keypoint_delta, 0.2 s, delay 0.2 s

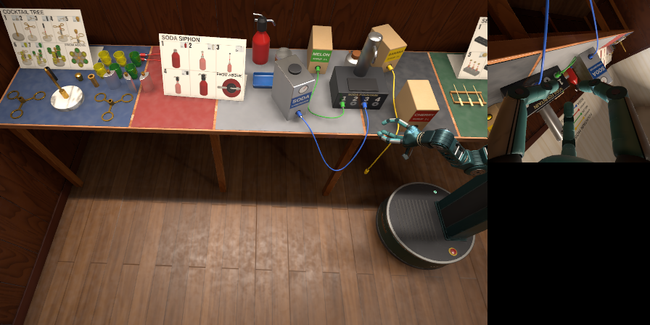R 617 1106 789, -75 34 57, -51 -84 -17, 40, tips 0 -28 152, 24 14 152, -24 14 152. Base. Camera 2069, -1 87 49, 100 1 0

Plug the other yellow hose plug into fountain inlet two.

R510529477514514502492529475t500500500i501500500m500500500 B500500500
